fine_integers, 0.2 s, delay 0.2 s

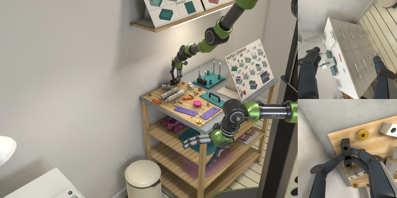R 340 -741 46, 15 9 -98, -47 88 0, 12, tips 0 -14 144, 12 14 147, -12 15 146. L 417 191 197, 76 -7 -65, -64 6 -76, 126, tips 0 75 145, 12 -74 147, -12 -74 147. Base. Camera 657 1027 996, -6 -85 -52, -99 10 -6
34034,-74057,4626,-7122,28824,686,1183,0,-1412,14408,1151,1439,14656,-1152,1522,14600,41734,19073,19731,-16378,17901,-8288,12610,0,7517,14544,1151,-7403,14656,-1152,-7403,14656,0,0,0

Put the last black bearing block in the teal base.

32878,-74073,7853,-10187,27987,613,0,0,543,13473,1152,-446,13868,-1152,-47,13953,41708,19100,19740,-16389,17901,-8299,12610,0,7519,14542,1152,-7410,14652,-1151,-7410,14652,1,3,-1
